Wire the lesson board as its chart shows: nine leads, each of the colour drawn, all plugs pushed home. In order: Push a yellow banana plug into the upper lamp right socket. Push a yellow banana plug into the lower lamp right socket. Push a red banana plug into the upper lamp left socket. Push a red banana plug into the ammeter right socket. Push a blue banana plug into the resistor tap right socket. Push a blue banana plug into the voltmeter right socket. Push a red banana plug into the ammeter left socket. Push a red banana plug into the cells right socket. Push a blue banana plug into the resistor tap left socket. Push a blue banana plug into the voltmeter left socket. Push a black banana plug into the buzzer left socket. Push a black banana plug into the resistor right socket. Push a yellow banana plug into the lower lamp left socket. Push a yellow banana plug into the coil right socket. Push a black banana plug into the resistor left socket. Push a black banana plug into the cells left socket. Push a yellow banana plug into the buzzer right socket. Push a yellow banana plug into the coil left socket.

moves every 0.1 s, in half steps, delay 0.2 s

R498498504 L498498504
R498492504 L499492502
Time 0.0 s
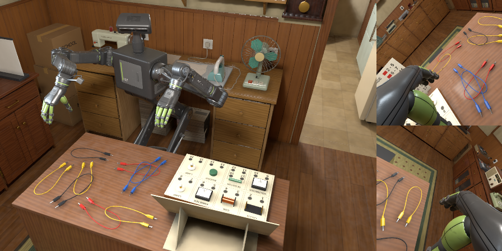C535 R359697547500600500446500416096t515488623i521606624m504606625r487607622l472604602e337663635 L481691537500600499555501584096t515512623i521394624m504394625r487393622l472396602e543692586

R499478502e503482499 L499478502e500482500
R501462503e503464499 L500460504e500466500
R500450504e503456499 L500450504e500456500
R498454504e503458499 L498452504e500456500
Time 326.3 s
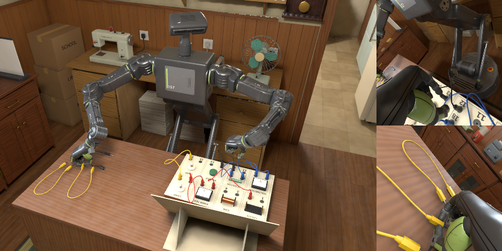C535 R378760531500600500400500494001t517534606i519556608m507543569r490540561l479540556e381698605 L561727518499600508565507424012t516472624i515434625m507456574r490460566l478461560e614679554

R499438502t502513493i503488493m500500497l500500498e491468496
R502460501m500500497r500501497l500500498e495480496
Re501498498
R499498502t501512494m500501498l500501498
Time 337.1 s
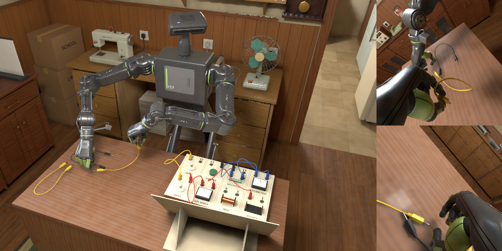C535 R392752522500600500500500400012t517528606i517566608m506543574r490540566l479539560e375694620 L450721527500600500598500483000t512462623i520442625m507455563r490457556l478458551e547690526

hold
R504496500 L506498502
L506500501
R504496500
L504498502
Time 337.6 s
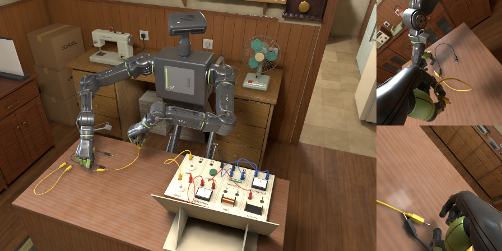C535 R393752522500600500500500400012t517528606i517566608m506543574r490540566l479539560e375694620 L451721527500600499598500482000t512462623i520442625m507455563r490457556l478458551e547690526

hold
hold
R493516497500490500500
R485536495500480500500
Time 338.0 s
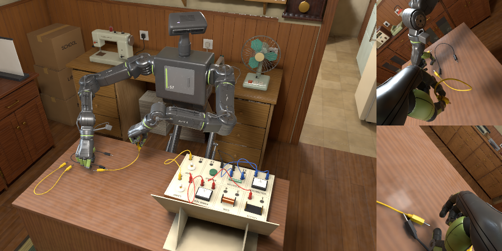C535 R393752521500600500500500400012t517528606i517566608m506543574r490540566l479539560e375694619 L451721527500600499598500482000t512462623i520442625m507455563r490457556l478458551e547690526

R488542497500484500500
R498536499
R521522502
R537504505
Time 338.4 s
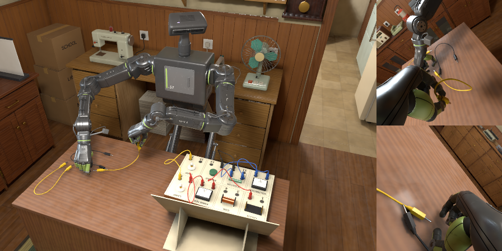C535 R390760520500600500510500400012t517528606i517566608m506543574r490540566l479539560e376697618 L451721527500600499598500482000t512462623i520442625m507455563r490457556l478458551e547690526

R543498506
R539498506t500505500i500495500
R525500502
R510502502i501495500
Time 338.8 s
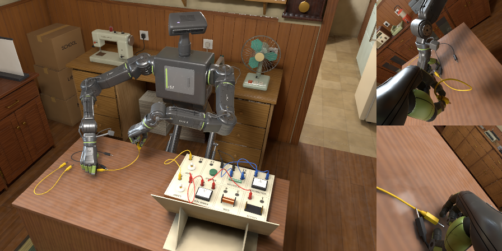C535 R398761521500600500510500400011t517529606i517565608m506543574r490540566l479539560e377698618 L451721527500600499598500482000t512462623i520442625m507455563r490457556l478458551e547690526

Ri501495500 L502498501
Rt500501500i501495500
Rt500502500i500495500
Rt500501499i500498499
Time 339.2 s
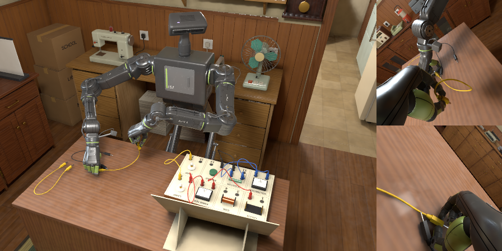C535 R399762521500600500510500400004t517533607i519559608m506543574r490540566l479539560e377699618 L451721527500600499598500482000t512462623i520442625m507455563r490457556l478458551e547690526

Rt501506497i501493497m500500498r500500498l500500498
Rt501511494i502489494m500500497r500500497l500500497
Rt501512494i502489494m500500497r500500497
R502496501i502488494m500500497r500500497l501500497
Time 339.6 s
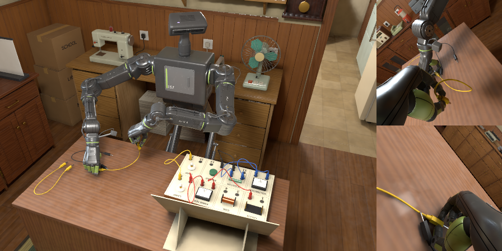C535 R399762521500600500510500400001t517534606i519557607m506543572r490540564l479539558e377699618 L451721527500600499598500482000t512462623i520442625m507455563r490457556l478458551e547690526

R502476501m500500497r500500497
R502454501t502512494m500500497r500500497l501501498
R502438501m500500497r500500497l500500498
R504438502e491472500
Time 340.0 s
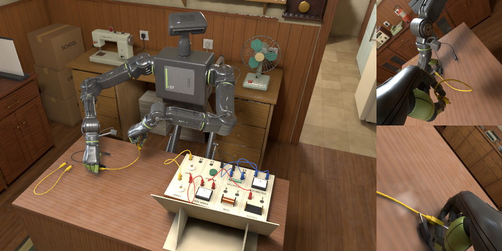C535 R399757521500600500510500400001t517534606i519556608m506544568r490540560l479539555e376697618 L451721527500600499598500482000t512462623i520442625m507455563r490457556l478458551e547690526

R503458499m500500497r500501497l500500498
hold
R502498501
Rm500501498r499501499l500501499
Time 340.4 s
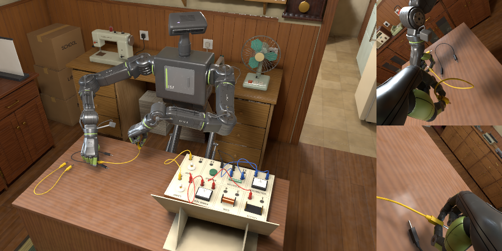C535 R399749521500600500510500400001t518534606i519556608m506544565r491541557l479540552e375693618 L451721527500600499598500482000t512462623i520442625m507455563r490457556l478458551e547690526

hold
R506494502 L506498502
R519478502502498496500r500502499l500501499 L529498504502498501500
R536460503506496492500 L561498505
R557444503510494487500 L593498508500498500500
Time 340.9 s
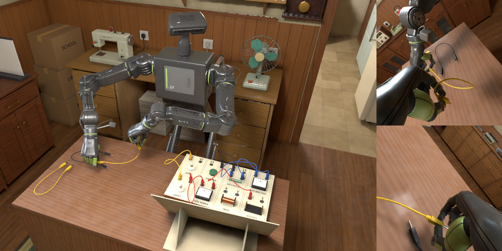C535 R400749521500600500510500400001t518534606i519556608m506545563r490542556l478541552e375693618 L452721527500600499598500482000t512462623i520442625m507455563r490457556l478458551e549690526

R570436504513494486500 L613498510500496500500
R581440505514494482500 L622496511502496501500
R587450505515492480500 L622496510503496499500e618494529
R593464506518490479500 L622500510503496499500e618488540
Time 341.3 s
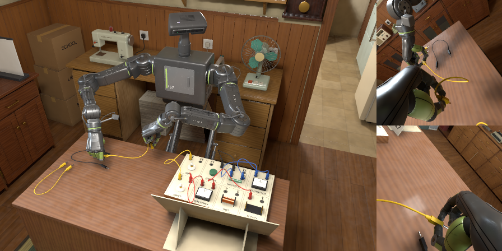C535 R413737522510599508514507401001t518534606i519556608m506545563r490543556l478541551e376690612 L473721528500600499599500485000t512462623i520442625m507455563r490457556l478458551e572692529

R598476505520490478500 L622502510503496499500
R602488507521492476500 L624502510503496499500
R603498508521492476500e531508448 L624504510
R603502508520490478500 L615512511501496498500
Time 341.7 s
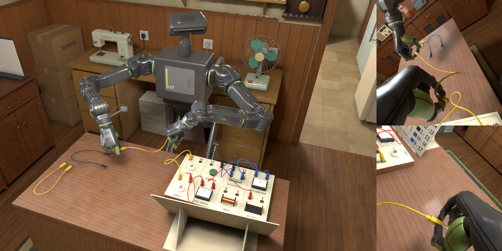C535 R434730524525594523523517404001t518534606i519556608m506545563r490543556l478541551e381691601 L499721530500600501599500489000t512462623i520442625m507455563r490457556l478458551e598689541

R601500504520490478500 L603524510
R595498507521492481500 L565546506
R589494506519492482500 L525564502502500501500
R570494504515494485500 L504562500
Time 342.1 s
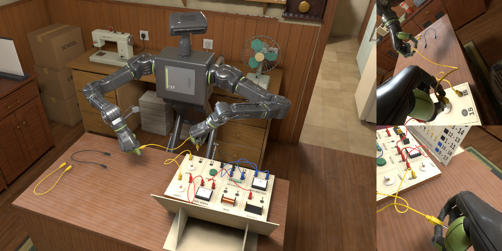C535 R458730526537584540534528410001t518534606i519556608m506545563r490543556l478541551e390694590 L523726532500600501600500491000t512462623i520442625m507455563r490457556l478458551e616684557

R550494504512496488500 L499546502
R528494506 L497522503
R509494504501498498500 L498504504
hold
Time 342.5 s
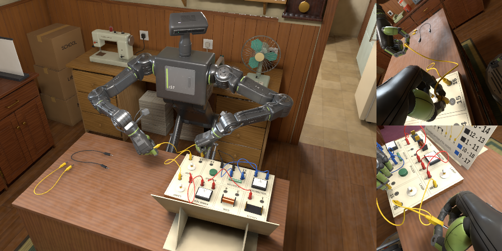C535 R472729527543575551541534415001t518534606i519556608m506545563r490543556l478541551e396696584 L525738532500600502600501491000t512462623i520442625m507455563r490457556l478458551e616687558

hold
hold
hold
R497500503 L497498501
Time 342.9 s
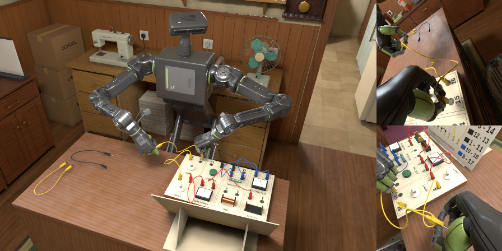C535 R473728527543575551541534416001t518534606i519556608m506545563r490543556l478541551e396696584 L525738532500600502600501491000t512462623i520442625m507455563r490457556l478458551e616687558

L495498502
R497500503
hold
hold
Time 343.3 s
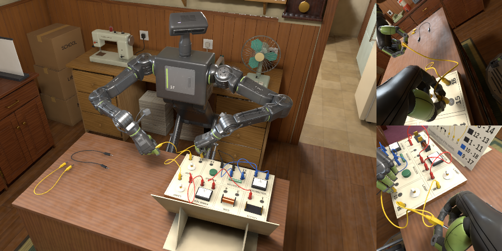C535 R472729527543575551541534416001t518534606i519556608m506545563r490543556l478541551e396696584 L524738532500600502600501491000t512462623i520442625m507455563r490457556l478458551e616687558

L501502503499500508500
L500506504498498514500
L500506504498498510500
L498504504500500504500
L497504501
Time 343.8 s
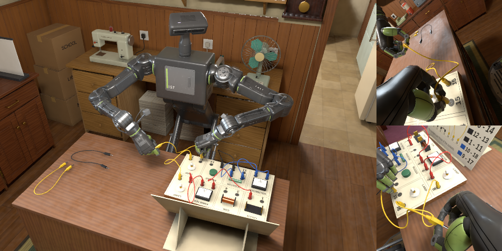C535 R472729527543575551541534416001t518534606i519556608m506545563r490543556l478541551e396697584 L524739533493600501599507492000t512462623i520442625m507455563r490457556l478458551e618686561

L496504500
L496504500
L496504500
L497506501
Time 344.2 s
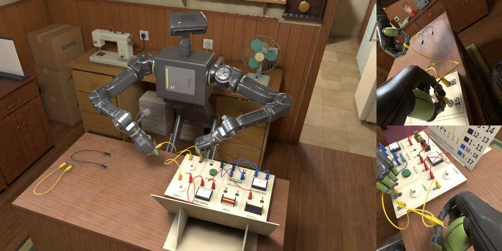C535 R472729527543575551541534416001t518534606i519556608m506545563r490543556l478541551e396697584 L524741532492600501599508491000t512462623i520442625m507455563r490457556l478458551e617687560

L499508502
hold
hold
hold
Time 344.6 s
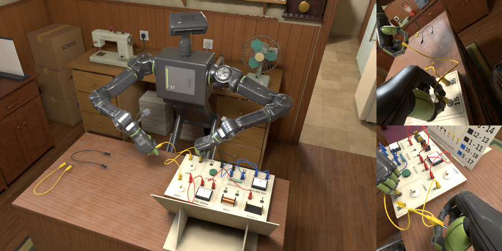C535 R472729527543575551541534416001t518534606i519556608m506545563r490543556l478541551e396697584 L523742532492600501599508491000t512461623i521442625m507455563r490457556l478458551e617688560

L499508502t506479492i499522490
L499514502
L501518503
L499516502
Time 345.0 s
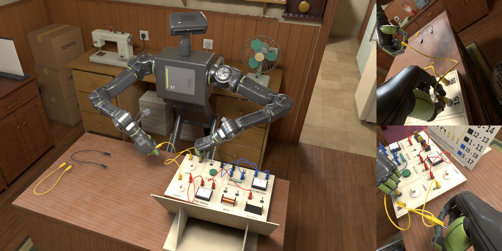C535 R472729528543575551541534416001t518534606i519556608m506545563r490543556l478541551e396697584 L523744532492600501599508491000t511460623i522443625m507455563r490457556l478458551e617688560

L501518503t510481492i498522490
L501522503t509482493i497520491
L501524498498500499500
L502528494
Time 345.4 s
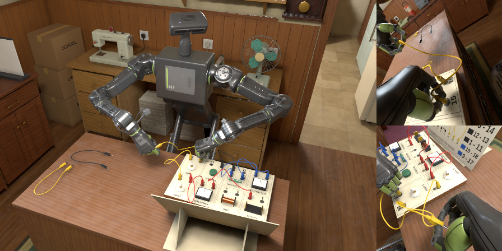C535 R472728528543575551541534416001t518534606i519556608m506545563r490543556l478541551e396697584 L523745533491600501599509491000t505459622i519447624m507455563r490457556l478458551e617689560

Lt512482494i500513493
hold
hold
hold
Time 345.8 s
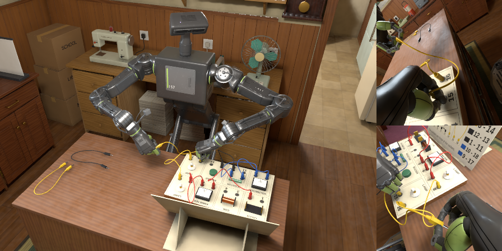C535 R473728528543575551541534416001t518534606i519556608m506545563r490543556l478541551e396697584 L524748533492600500599508491000t504456620i519459619m507455562r490457556l478458551e617689561

L495504496i500503499
L495498496
L493498497t511493498i499496502m500501503r500501502l500501501
Lt508509502i497484505m500502507r500502507l501501503
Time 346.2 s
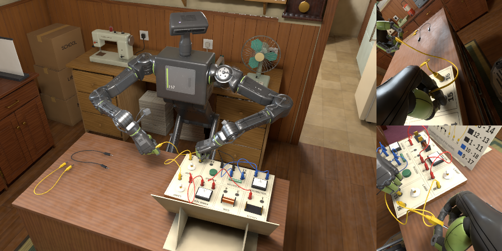C535 R472729528543575551541534416001t518534606i519556608m506545563r490543556l478541551e396697584 L525747532492600500599508491000t507453620i520461618m507455562r490457556l478458551e617689561

L491498505t507519504i496474507m499500508r500501505l501502507
Lt509519504i496471507m499499508r500501503l501501504
Li495468507m500499508r500500502
Lt502505501i495473504m500500507l500500502
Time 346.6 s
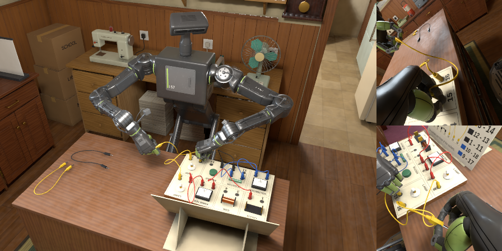C535 R473728528543575551541534416001t518534606i519556608m506545563r490543556l478541551e396697584 L525747534492600501599508491001t513468624i518448622m506456570r490459562l479460556e617689561

Lt500501500i495480502m500499506r500500502
Li499500500m500500501r500500502
Li501509500m500500498r500500502l500500501
Li501511499r500500502
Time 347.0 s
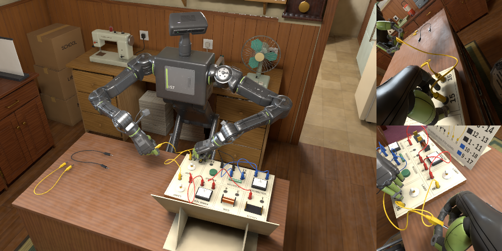C535 R472729527543574551541534416001t518534606i519556608m506545563r490543556l478541551e396697584 L523748532492600501599508491020t515474624i513422626m506456577r490459564l478461558e617689560

Ll501500501
hold
Li500501500
L499498502
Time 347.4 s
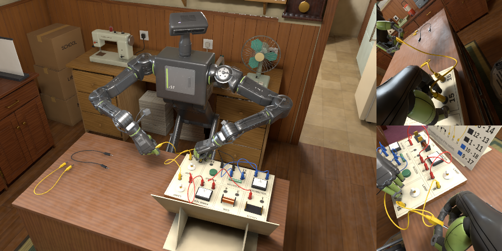C535 R472729527543575551541534416001t518534606i519556608m506545563r490543556l478541551e396696584 L524747532492600501599508491015t515474624i515432625m506456574r490459566l479461559e617689560

hold
hold
L497490503500500496500
L492484503500498491500
L492482503498498488500
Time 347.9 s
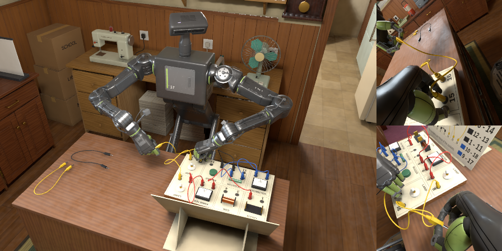C535 R472729527543575551541534416001t518534606i519556608m506545563r490543556l478541551e396697584 L524747532492600501599508491015t515474624i515432625m506456574r490459566l479461559e617689560

L494482504498498488500
L495488502
hold
hold
